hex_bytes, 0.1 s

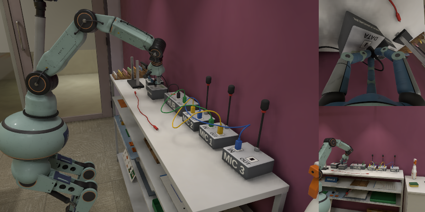R -21 324 1285, -5 80 59, -34 -57 75, 13, tips 0 -11 145, 16 7 145, -14 5 145. Base. Camera 424, 0 35 94, 100 0 0

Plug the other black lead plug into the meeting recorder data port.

8047F380D800800800FFF8008008008008008007EF803805800800800
